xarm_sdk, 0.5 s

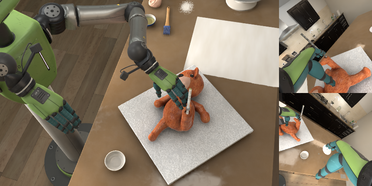R 444 -128 422, 0 0 -100, 100 8 0, 96, tips 15 -12 123, 21 106 124, 4 106 125, -13 107 122, -28 104 102. L 640 184 220, 34 -5 -94, -93 15 -34, 96, tips 15 12 123, 21 -106 124, 4 -106 125, -13 -107 122, -28 -104 102. Camera 917 -314 1183, -35 41 -84, 83 55 -8
right.set_servo_cartesian([443.8, -127.8, 421.6, 180.0, 0.0, 94.7])
right.set_gripper_position(850)
right.move_thumb(14.9, -12.0, 123.1)
right.move_index(21.1, 105.6, 124.2)
right.move_middle(3.9, 106.3, 125.3)
right.move_ring(-12.6, 106.7, 121.6)
right.move_little(-28.2, 104.3, 102.2)
left.set_servo_cartesian([639.9, 184.0, 219.9, -160.1, 0.2, -99.4])
left.set_gripper_position(850)
left.move_thumb(15.0, 12.0, 123.1)
left.move_index(21.1, -105.7, 124.2)
left.move_middle(4.0, -106.2, 125.3)
left.move_ring(-12.6, -106.9, 121.5)
left.move_little(-28.1, -104.4, 102.2)

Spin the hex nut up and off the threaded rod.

right.set_servo_cartesian([443.9, -127.9, 421.5, 180.0, 0.0, 94.7])
left.set_servo_cartesian([644.7, 180.5, 219.6, -160.1, 0.2, -99.4])
